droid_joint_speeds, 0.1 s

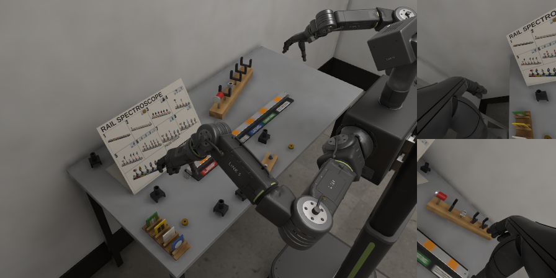R joints 128 61 -114 116 -100 69 -123, 513 -243 322, 0 0 -100, 100 0 0, 81, tips 13 -10 103, 18 89 104, 3 90 105, -11 90 102, -24 88 86. L joints 57 107 -42 111 78 -72 46, 407 537 338, 6 0 -100, -82 -57 -5, 81, tips 13 11 103, 20 -89 104, 5 -90 105, -8 -34 56, -18 -33 50. Torso joints 778. Base. Camera -100 952 1113, 48 -52 -71, -73 -68 -1

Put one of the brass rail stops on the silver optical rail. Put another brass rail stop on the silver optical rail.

[-0.01, 0.00, -0.01, 0.01, -0.02, -0.01, 0.01, 0.00, 0.000, 0.000, 0.000, 0.000, 0.000, 0.000, 0.000, 0.000, 0.000, 0.000, 0.000, 0.000, 0.000, 0.000, 0.000, 0.85, -0.30, -0.75, -0.01, -0.19, -0.21, -0.13, 0.00, 0.000, 0.000, 0.000, 0.000, 0.000, 0.000, 0.000, 0.000, 0.000, 0.000, 0.000, 0.000, 0.000, 0.000, 0.000, 0.007, 0.000, 0.000, 0.00]
